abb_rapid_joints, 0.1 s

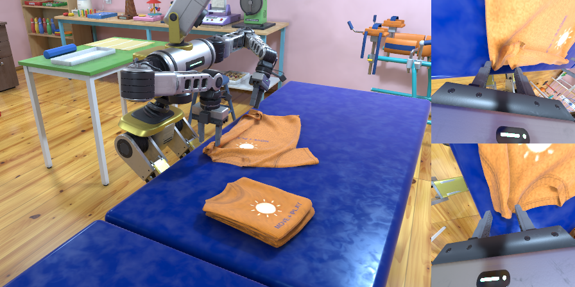R joints 109 52 -109 140 -83 79 -9, 273 -166 57, -4 0 -100, 100 7 -4, 50. L joints 83 96 -90 142 108 -65 -133, 248 220 58, -2 -50 -87, 11 -86 50, 50. Torso joints 230. Base. Camera 924 -1173 615, -48 77 -43, 85 52 -1
T_ROB_R: MoveAbsJ [109.3,52.1,-109.3,140.0,-83.1,79.1,-8.8], vmax, fine, tool0;
T_ROB_R: g_MoveTo 49.8;
T_ROB_L: MoveAbsJ [83.3,95.6,-89.6,142.4,108.3,-65.1,-133.0], vmax, fine, tool0;
T_ROB_L: g_MoveTo 50.3;
Set_torso [229.5];
Set_base [0.0,0.0,0.0];

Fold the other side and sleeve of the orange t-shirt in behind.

T_ROB_R: MoveAbsJ [110.3,52.3,-108.3,140.0,-81.4,79.9,-9.1], vmax, fine, tool0;
T_ROB_L: MoveAbsJ [84.3,95.8,-87.9,142.5,109.5,-67.2,-132.2], vmax, fine, tool0;
